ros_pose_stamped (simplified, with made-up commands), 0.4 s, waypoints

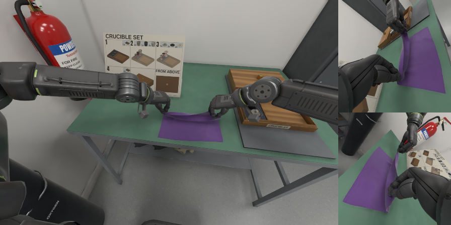R 528 -114 73, 18 1 -98, 21 98 5, 0, tips 13 33 105, 20 39 104, 6 42 107, -9 36 48, -19 34 44. L 516 97 80, 18 0 -98, -62 77 -12, 0, tips 14 -37 105, 19 -44 105, 6 -46 107, -8 -36 48, -19 -35 44. Base. Camera 133 12 474, 69 11 -72, 15 -99 0
right_pose: {position: {x: 0.5283, y: -0.1137, z: 0.0733}, orientation: {x: 0.106, y: 0.990, z: 0.017, w: 0.090}}
right_gripper: {position: 0.0000}
right_thumb: {thumb_x: 0.0135, thumb_y: 0.0328, thumb_z: 0.1054}
right_index: {index_x: 0.0200, index_y: 0.0391, index_z: 0.1043}
right_middle: {middle_x: 0.0064, middle_y: 0.0423, middle_z: 0.1073}
right_ring: {ring_x: -0.0087, ring_y: 0.0359, ring_z: 0.0478}
right_little: {little_x: -0.0186, little_y: 0.0344, little_z: 0.0436}
left_pose: {position: {x: 0.5163, y: 0.0965, z: 0.0801}, orientation: {x: -0.335, y: 0.938, z: -0.032, w: 0.087}}
left_gripper: {position: 0.0000}
left_thumb: {thumb_x: 0.0136, thumb_y: -0.0372, thumb_z: 0.1053}
left_index: {index_x: 0.0194, index_y: -0.0439, index_z: 0.1053}
left_middle: {middle_x: 0.0062, middle_y: -0.0460, middle_z: 0.1067}
left_ring: {ring_x: -0.0081, ring_y: -0.0359, ring_z: 0.0478}
left_little: {little_x: -0.0186, little_y: -0.0351, little_z: 0.0436}
base: {forward: 0.0000, left: 0.0000, turn_left: 0.000}

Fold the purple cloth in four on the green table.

right_pose: {position: {x: 0.4903, y: -0.1168, z: 0.0370}, orientation: {x: 0.095, y: 0.988, z: 0.015, w: 0.121}}
right_thumb: {thumb_x: 0.0133, thumb_y: 0.0448, thumb_z: 0.1012}
right_index: {index_x: 0.0185, index_y: 0.0360, index_z: 0.1031}
right_middle: {middle_x: 0.0041, middle_y: 0.0337, middle_z: 0.1026}
right_ring: {ring_x: -0.0081, ring_y: 0.0355, ring_z: 0.0471}
right_little: {little_x: -0.0178, little_y: 0.0345, little_z: 0.0434}
left_pose: {position: {x: 0.4774, y: 0.0941, z: 0.0384}, orientation: {x: -0.333, y: 0.938, z: -0.031, w: 0.093}}
left_gripper: {position: 0.0007}
left_thumb: {thumb_x: 0.0140, thumb_y: -0.0496, thumb_z: 0.1012}
left_index: {index_x: 0.0191, index_y: -0.0399, index_z: 0.1034}
left_middle: {middle_x: 0.0052, middle_y: -0.0379, middle_z: 0.1027}
left_ring: {ring_x: -0.0083, ring_y: -0.0353, ring_z: 0.0473}
left_little: {little_x: -0.0184, little_y: -0.0350, little_z: 0.0437}
base: {forward: 0.0002, left: -0.0005, turn_left: 0.000}
